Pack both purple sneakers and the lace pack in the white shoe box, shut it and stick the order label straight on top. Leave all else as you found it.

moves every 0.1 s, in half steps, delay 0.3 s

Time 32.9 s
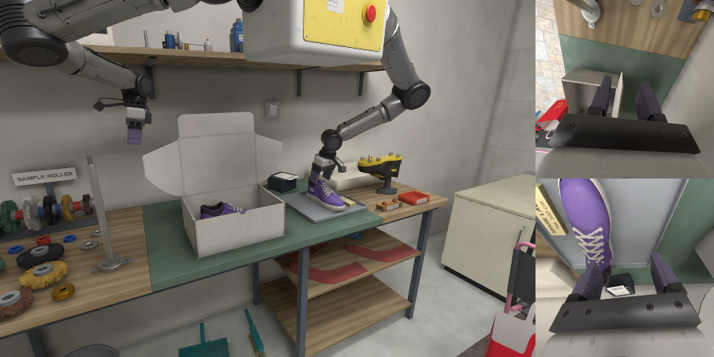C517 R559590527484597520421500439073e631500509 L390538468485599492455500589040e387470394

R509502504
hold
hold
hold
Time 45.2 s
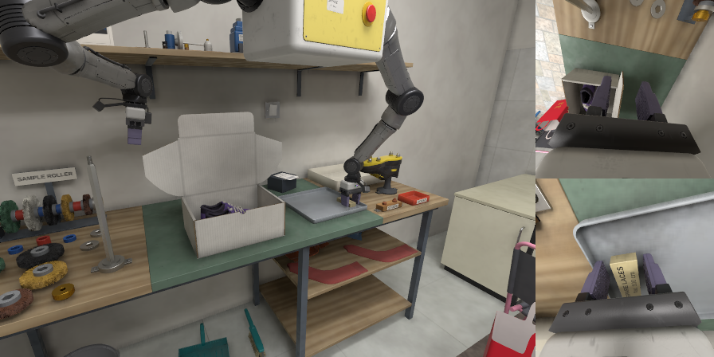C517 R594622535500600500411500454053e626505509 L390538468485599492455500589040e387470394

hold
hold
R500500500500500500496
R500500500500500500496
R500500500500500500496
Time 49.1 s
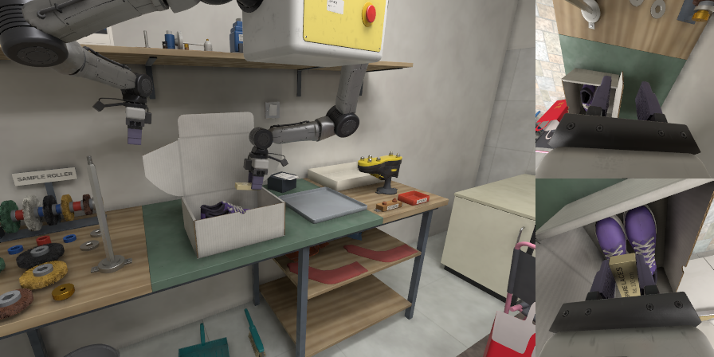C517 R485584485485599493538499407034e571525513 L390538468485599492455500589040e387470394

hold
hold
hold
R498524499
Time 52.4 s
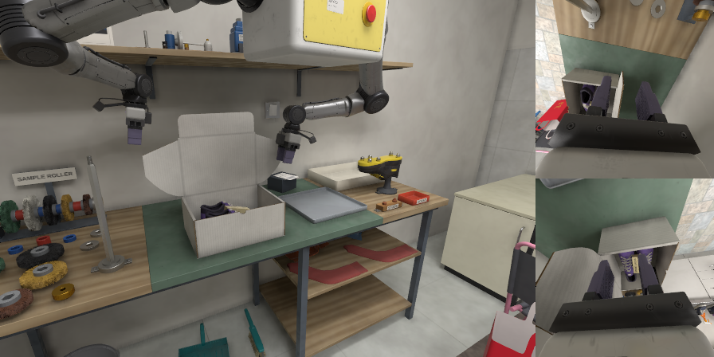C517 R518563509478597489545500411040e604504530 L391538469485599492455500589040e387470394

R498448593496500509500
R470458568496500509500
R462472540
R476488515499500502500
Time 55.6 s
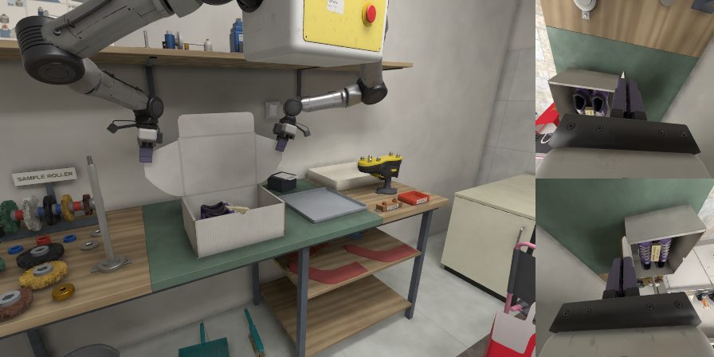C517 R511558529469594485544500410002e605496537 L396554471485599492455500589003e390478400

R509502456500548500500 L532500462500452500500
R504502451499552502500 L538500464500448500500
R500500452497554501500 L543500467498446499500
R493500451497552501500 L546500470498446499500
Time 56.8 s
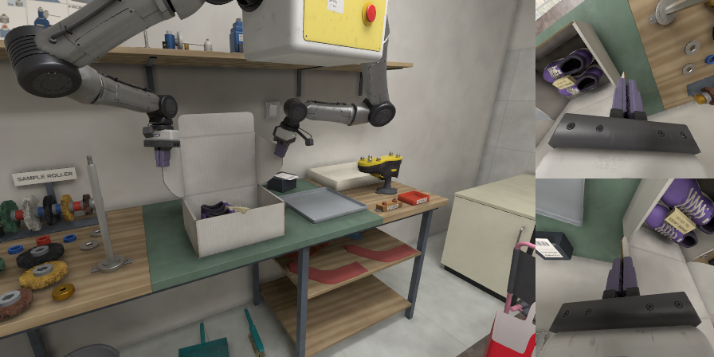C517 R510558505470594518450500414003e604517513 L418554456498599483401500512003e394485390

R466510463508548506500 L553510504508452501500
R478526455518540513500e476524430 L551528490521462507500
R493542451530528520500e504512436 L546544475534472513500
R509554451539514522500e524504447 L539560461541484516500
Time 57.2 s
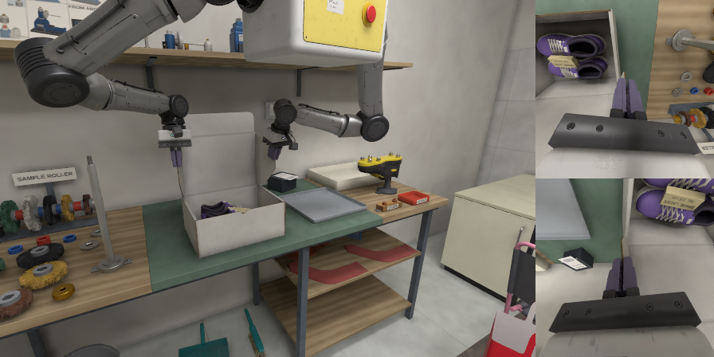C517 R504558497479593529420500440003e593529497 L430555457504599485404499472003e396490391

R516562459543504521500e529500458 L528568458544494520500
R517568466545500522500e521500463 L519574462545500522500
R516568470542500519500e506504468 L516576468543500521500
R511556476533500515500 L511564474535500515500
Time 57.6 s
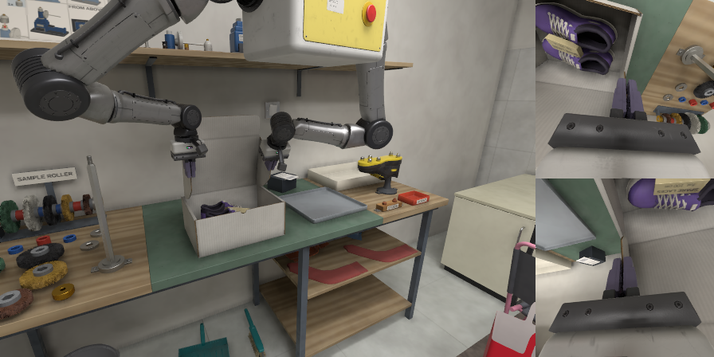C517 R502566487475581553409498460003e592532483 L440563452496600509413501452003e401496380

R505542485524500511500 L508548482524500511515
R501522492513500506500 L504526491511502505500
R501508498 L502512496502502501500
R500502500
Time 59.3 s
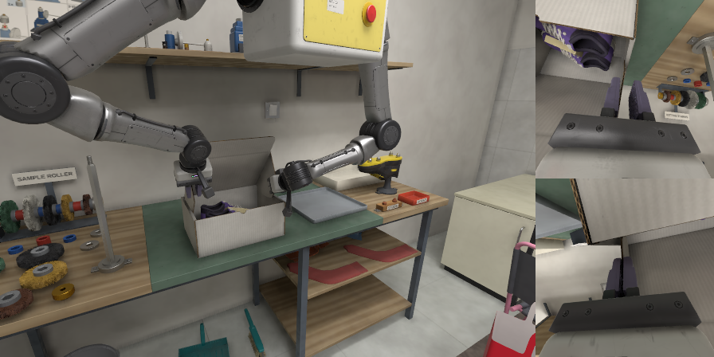C517 R505582480462549578409497458002e593533475 L444567436480587545408499461018e407492357

L443430538483556514540
L455430561480556515540
L476434579480558515536e468494567
L499442585483558514500
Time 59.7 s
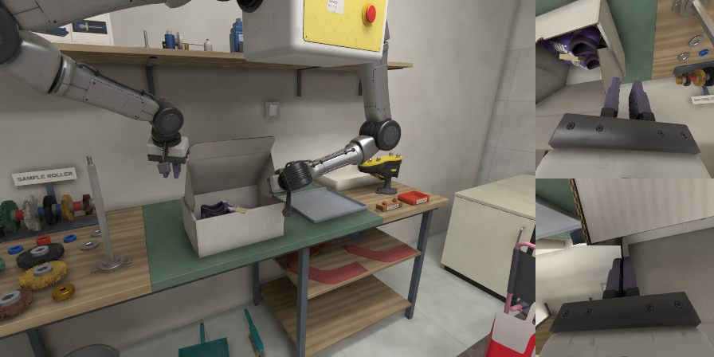C517 R505582480462549578409497458002e593533475 L431552433488591539401487499018e398472353

L532452586483556514500
L562464582481556513500
L586474573483554514500
L600484560485548513500
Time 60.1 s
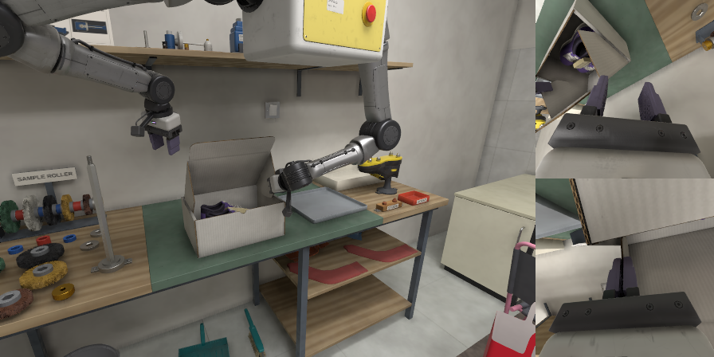C517 R505582480462549578409497458002e593533475 L425537448493595530412480543054e392469365

L601494543486540511500
L593504528490532509500e525536616
L573518508493522506500e525530577
L552530492497514503500
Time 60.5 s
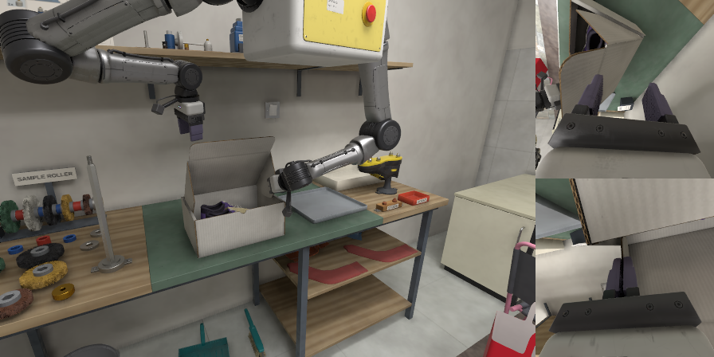C517 R505582480462549578409497458002e593533475 L442531464493598521438480576063e391480394

L534540478497506501500
L521544472
L511548476
L507556485
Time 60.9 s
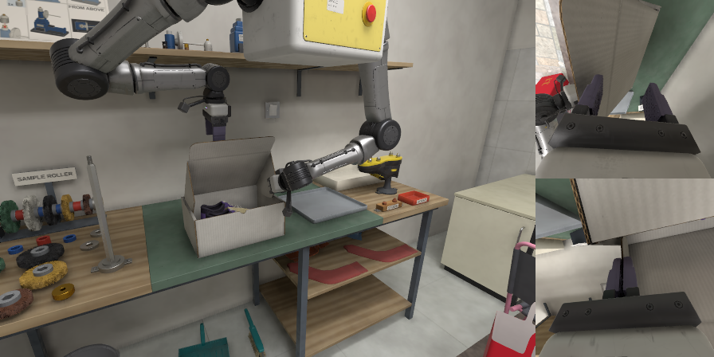C517 R505582480462549578409497458002e593533475 L459535467492598516454482587063e396487412

L502562495
L497562501502500501500
L493558510
L491556516
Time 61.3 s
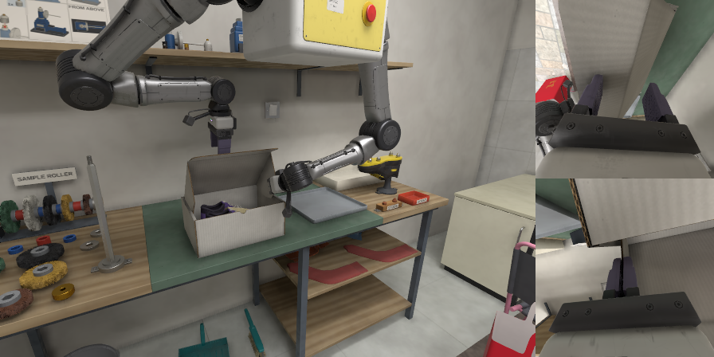C517 R505583480462549579409497458002e593533475 L462544462492599515455483588063e399493409

L488550521
R500498500498500499515 L486542522
L489526515
L494512508
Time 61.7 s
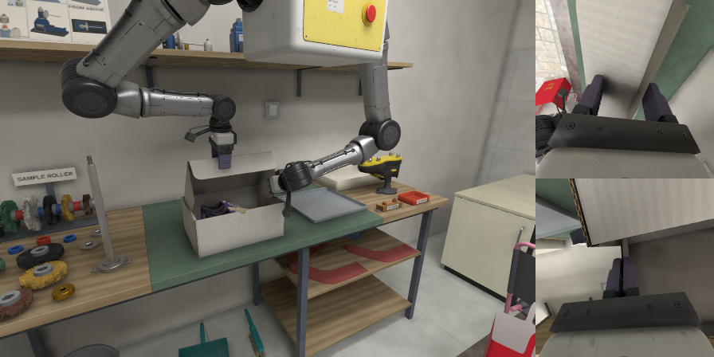C517 R505583480462549579409497458002e593533475 L462556464492599515455483588062e401497408

L497508503
R500500500
hold
hold
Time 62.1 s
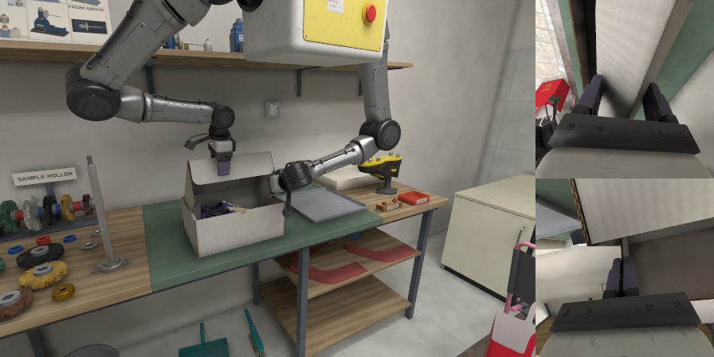C517 R505582480462549578409497458006e593533475 L460561466492598515455483588063e402498409

hold
R509486480 L497502503
R522470460501500498500
R547454453506494492500
R567442468514486482532 L497504501502500501500
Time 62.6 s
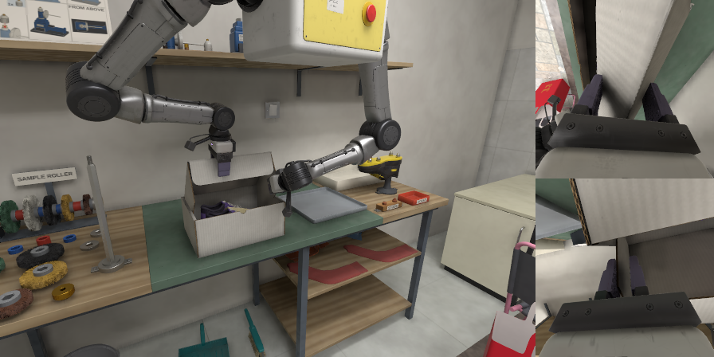C517 R505582480462550578409497458018e593533475 L460561466492598516455482588063e402498409

R576448516526476472500e567472547 L501516492511500505500
R574466566533470466500e565462584 L506528483519500511500
R561488604534468463500e556456601 L508536482525498513500
R545504616533468465500e541452599 L509540480527498514500
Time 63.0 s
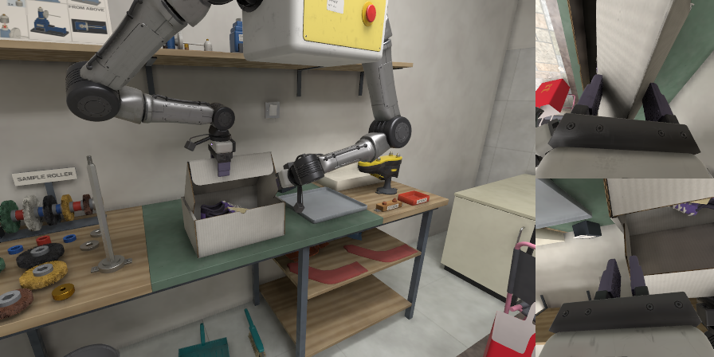C517 R514573472462549578412505454017e602530473 L460562466492598516455482588063e402498409

R529518620532470468500e526456593 L508542482527500514500
R522528622529474469500e515458583 L506542483525500513500
R518532622527474468500e508460576 L505544485525500513500
R518534622527474468500e505460568 L504544486527500514500
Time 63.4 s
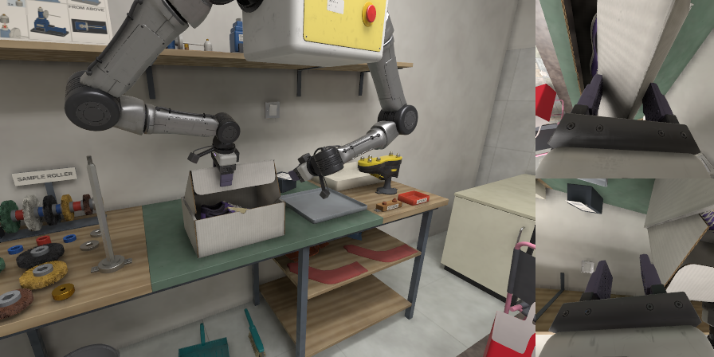C517 R527569490454541579430539440049e614521492 L462568462483593532457464583063e406503402

R521534621527474468500e501462562 L503546488527500514500
R519532620527472468500 L503544488523500512507
R521532621530472467500 L506534487509500504500
R523532620530472467500 L507522485492500494500
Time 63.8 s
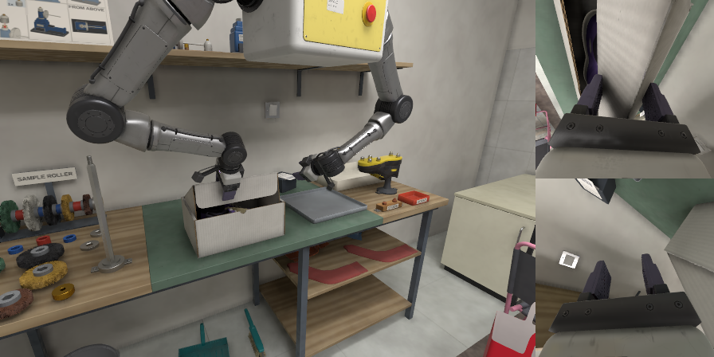C517 R532576517447535577455566439050e617512509 L464577459475583549462445574064e411510395

R522532617527472468500 L508512482475500487500e490492513
R523532620528472467500 L509506480464500482500e482486520
R520532616527472468500 L510508478459500479500e483486523
R520530607526474470500 L511514476459498479500e488488523
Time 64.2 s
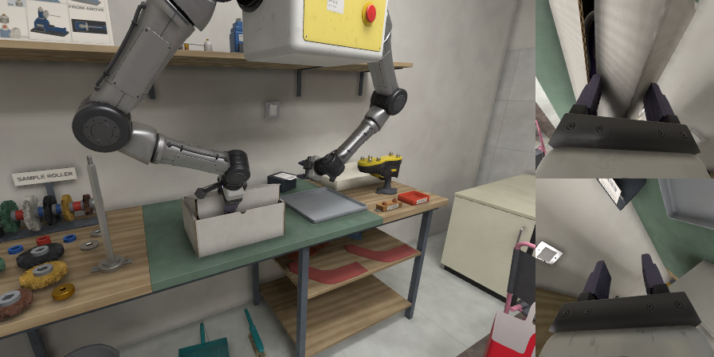C517 R536583543440532573486585450050e616506520 L466585456472579555464439570070e415513392

R515524583520480476500 L511522481466500483500e495492522
R511516558514488482500 L510530483473500486500e500498520
R507510527507494490500 L507534485481500489500
L505532489488500492500
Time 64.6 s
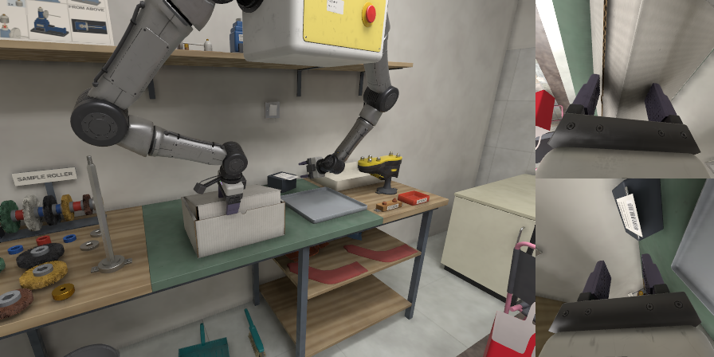C517 R541590568433533566516594469050e610503527 L467586452484594531457465583071e412510397

L502520495493500497500
hold
hold
R500500500
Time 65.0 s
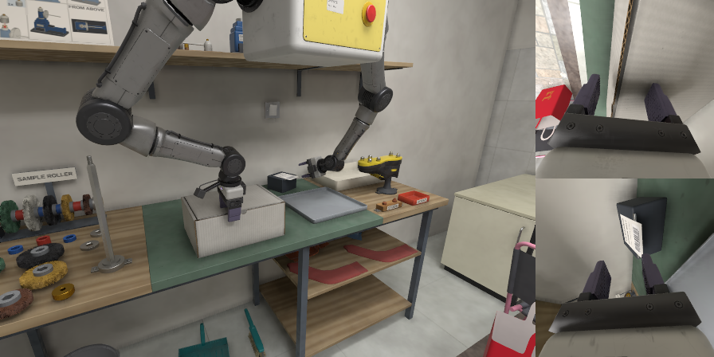C517 R543592576431534564525594477050e607503529 L469593449492598517455481587071e413511400

R499502502 L500496500
R490514509 L500474500
R479528517 L497448503500500500460
R472534525 L478430514500500496460
R471534526 L460426530499502488460
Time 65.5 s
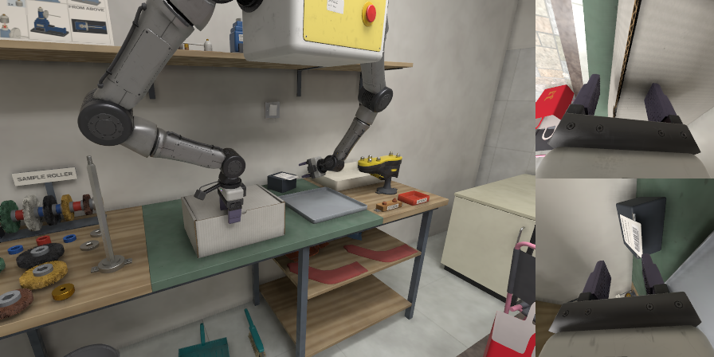C517 R543593576431535564525594476050e606503529 L469594449492599515455483588071e413511400

R474526524 L434448549496502480500
R478520519500500500500 L412478564495502478460
R480514520 L405492571495502476464e459440523
R480510520 L410494569495502478500
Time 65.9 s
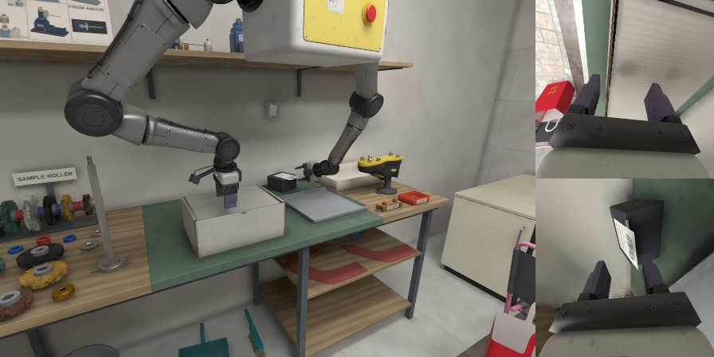C517 R538599581431534564525594477050e596510528 L465580452496599515455485588066e406504400

R481510518 L427492555497502483500
R485510515500500500460 L451494537499500488500
R491506509500500500460 L475500517499500493500
R497502503500500500460
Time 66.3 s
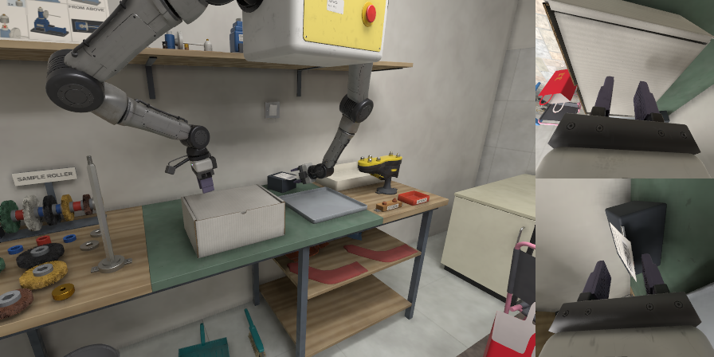C517 R533603585431534564525594477050e587513527 L446577466513599510455497589030e397491404

R502500501500500500460
R500500500500500500463
hold
hold
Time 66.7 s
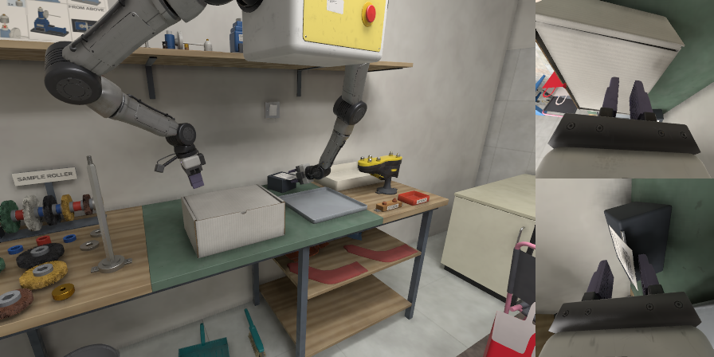C517 R531604587431534564525594477037e582515526 L439576471519598509455500589021e396489406

hold
hold
hold
hold
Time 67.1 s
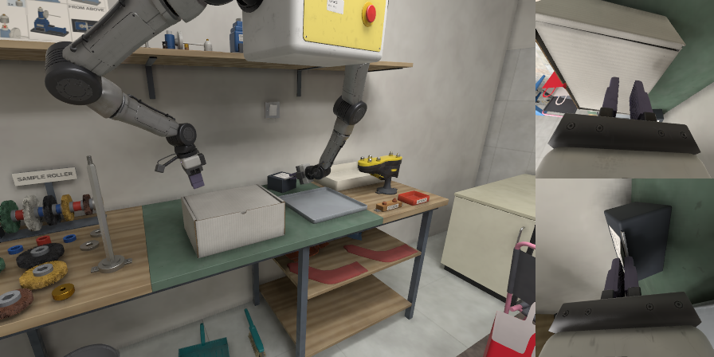C517 R531604587431534564525594477001e582515526 L439576471519598509455500589021e396489406

hold
R515484485
R531466470
R544450450501502498500
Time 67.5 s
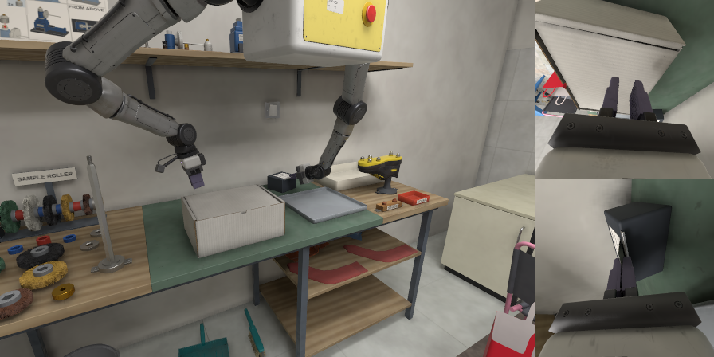C517 R531604587431534564525594477000e582515526 L439576471519598509455500589021e396489406

R537436438500502500500
R503440420498506499500e581458501
R465454406498510499500e543482491
R439466396498510499500e514508482
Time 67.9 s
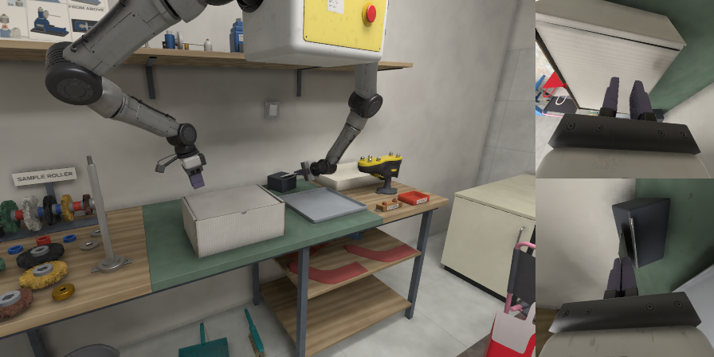C517 R537596579432534565525594476000e597509528 L439576471519598509455500589021e396489406

R430472397498510499500e498522479
R430472401498510499500e486530478
R429472398498510499500e476536474
R432474397498510499500e470540469
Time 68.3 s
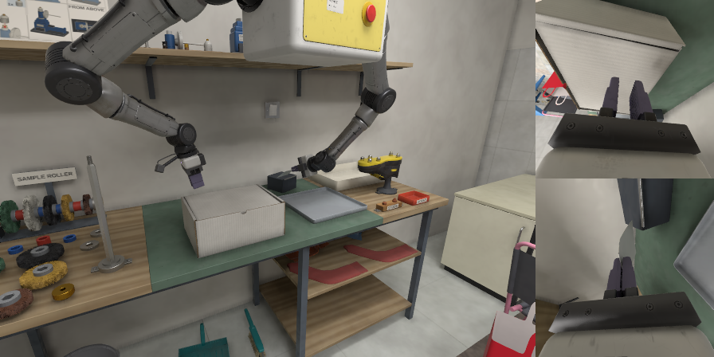C517 R529586559437536569525593473000e609504527 L439576471519598509455500589021e396489406

R432474397498510499500e463544464
R430472401498508499500e456548461
R430472401498508499500e452550456
R430474401498508499500e443550451
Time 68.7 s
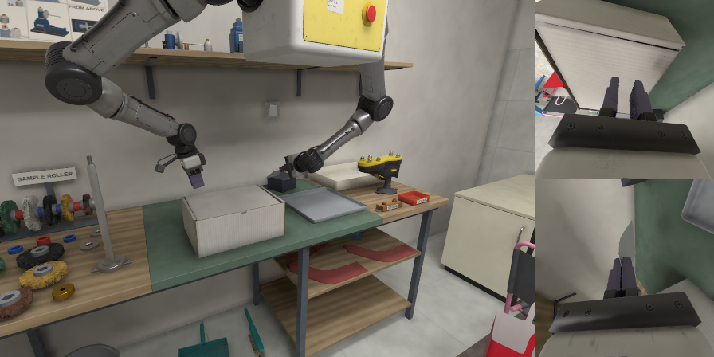C517 R514580537443538573523592470000e604512521 L439576471519598509455500589021e396489406

R431476399498508499500e436550443
R429480398500508500500e431548434
R429484398500508500500e424544429
R430488397498508499500e420540423
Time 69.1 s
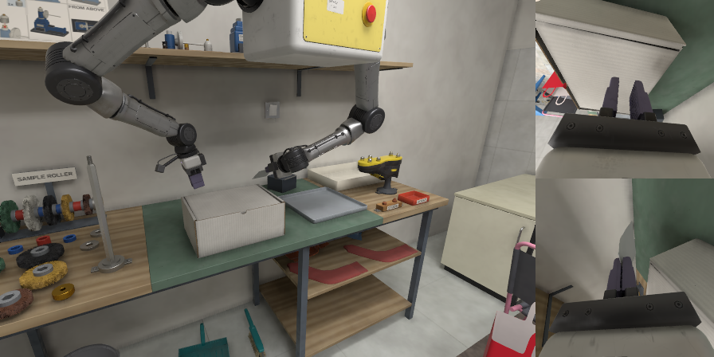C517 R499574516448540576522592467000e594522512 L439576471519598509455500589021e396489406

R432492397498508499500e418534418
R433498400498508499500e417526415
R436504403498508499500e418516413
R447506422498508499500e431508428
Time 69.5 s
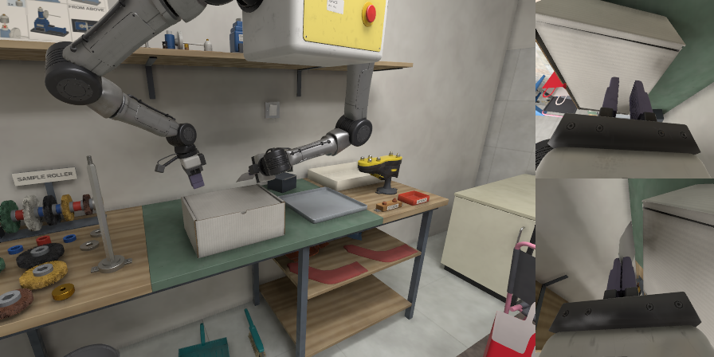C517 R484571493453541578521591465000e578532496 L439576471519598509455500589021e396489406

R462504443
R481504470498502499500
hold
hold
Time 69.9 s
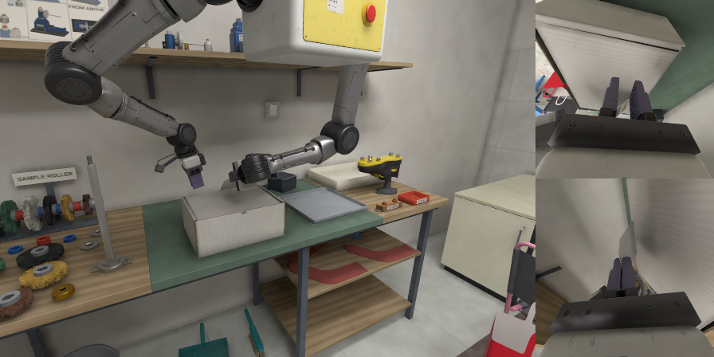C517 R471572474458542581519591463000e561536479 L439576471519598509455500589021e396489406

R499500502
hold
hold
hold
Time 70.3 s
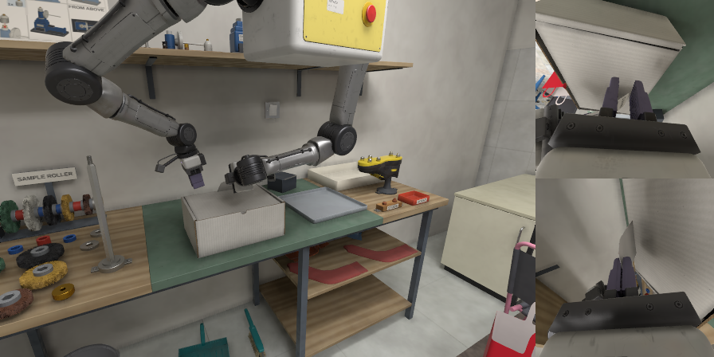C517 R470572472459542581519591462000e558536475 L439576471519598509455500589021e396489406

R500514500
R500530500 L504500502
R502536495495500498500 L520506509
R507536490488500492500 L540514518
R508538488483500490500 L558522526
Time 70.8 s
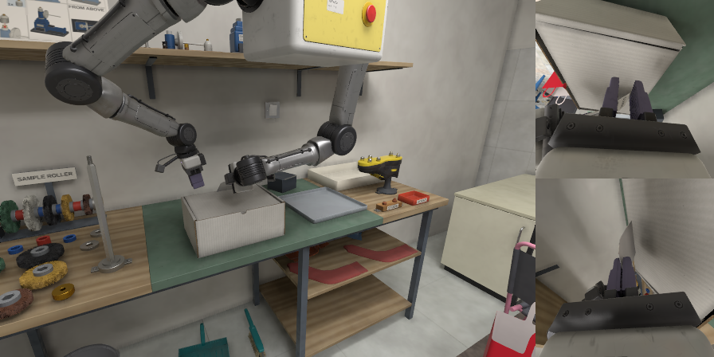C517 R470573472459542581519591462000e558536475 L439576471519598509455500589021e396489406

R507538490479500488500 L566524529
R505536494478500490500 L569524531
R504534495484500493500 L568526530
R503522497492500494500 L564526529e537530545
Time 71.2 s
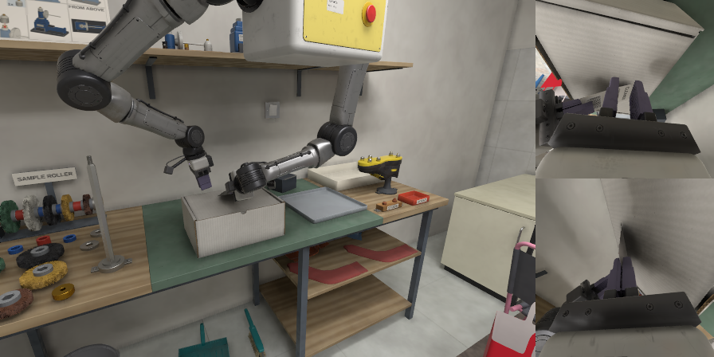C517 R470581470461550577523586455000e557536472 L447579474519598509455500589021e399493411

L553528524
R500500500498500499500 L531530514
L512530503
L501524498
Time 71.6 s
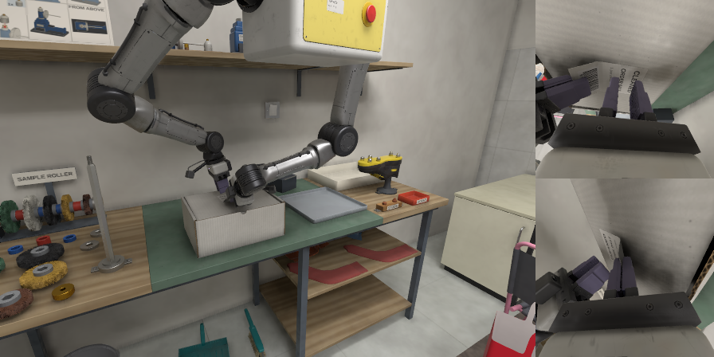C517 R471588469464561571528579445000e558536471 L461585481519598509455500589021e407501420

R500500500500500500513 L500518500
hold
L500512500
hold
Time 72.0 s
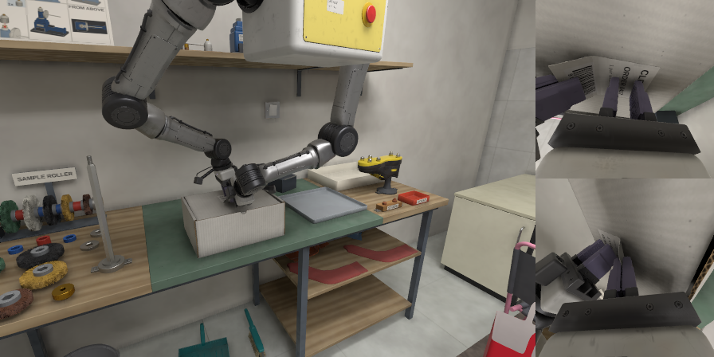C517 R471588469464562570528579445000e558536471 L465590483519598509455500589021e412504423

hold
hold
hold
hold
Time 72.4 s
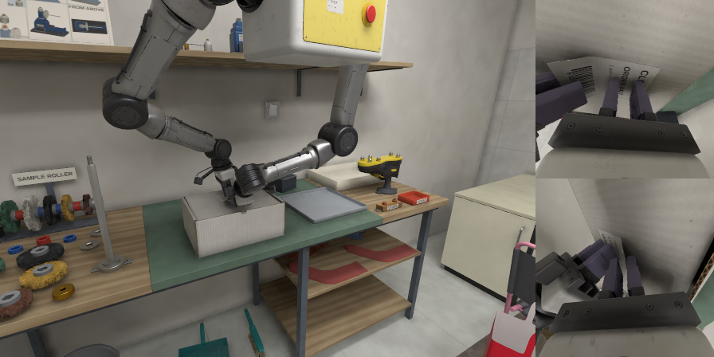C517 R471588469464562570528579445013e558536472 L465590483518598509455500589021e412505423

hold
hold
R504500502
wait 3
R506492492
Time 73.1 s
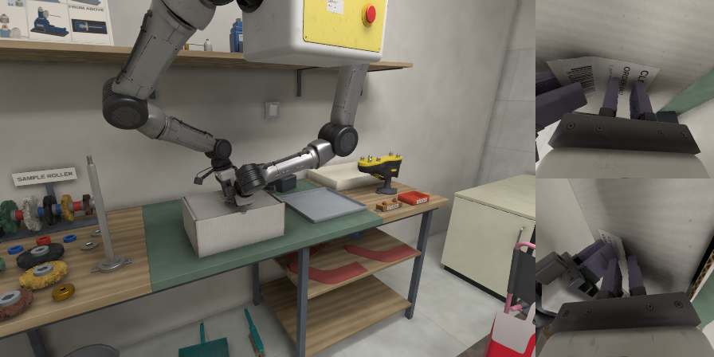C517 R471588469464562570528579445013e558536472 L465590483518598509455500589021e412505424

R509486484
R511484481
R514482484501500498527
R526478492e521500507
R539474502e534500517
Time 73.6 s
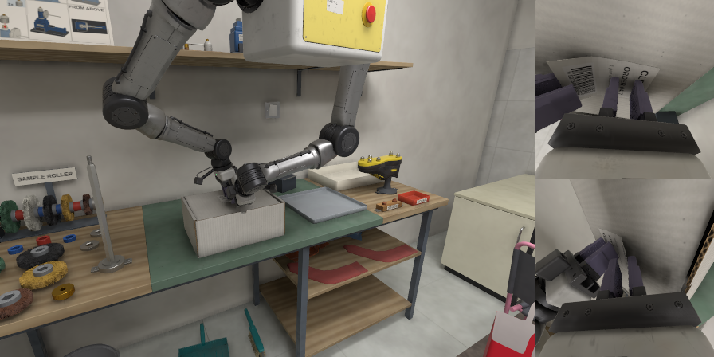C517 R472587467464562570528579445013e559536471 L465590483518598509455500589021e412505424

R559464515e558500528
R575454523e577498534 L501510498
R584450527e583494539 L502498496
R583454526 L505486489
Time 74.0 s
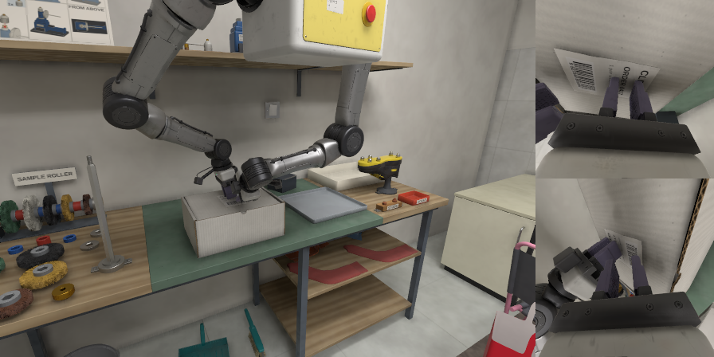C517 R477582466465562570528578445027e564536472 L465590483518598509455500589021e412504424

R565462520 L516484470
R544474515 L522492455
R523486508 L523504453
L519512462
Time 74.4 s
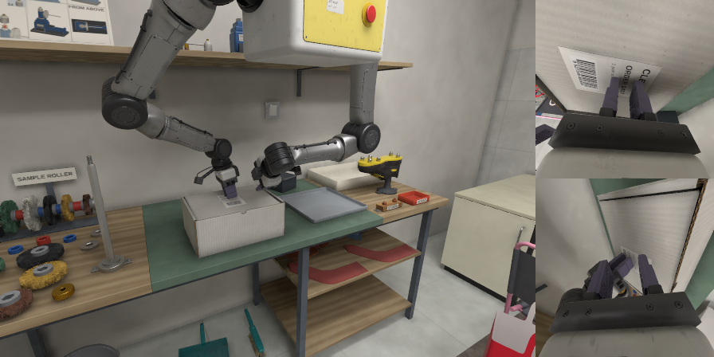C517 R494572471464562570529578445040e581535480 L466589482519598509455500589021e412504423

L509516480
L503518493
L500512500
hold
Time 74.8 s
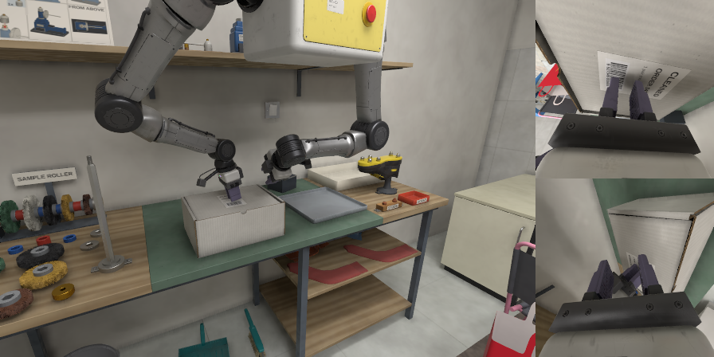C517 R501568473464562570528578445040e587534482 L471589473519598509455500589021e411506417

hold
L500482500
L498456499500500500540
L483430494
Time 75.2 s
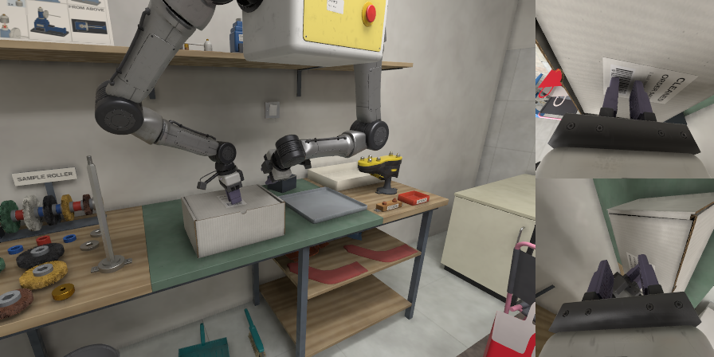C517 R500568473465562570528579445040e587534482 L471591472518598509455500589020e412507416

L467420485e454450480
L448420475
L438426468
L445440471
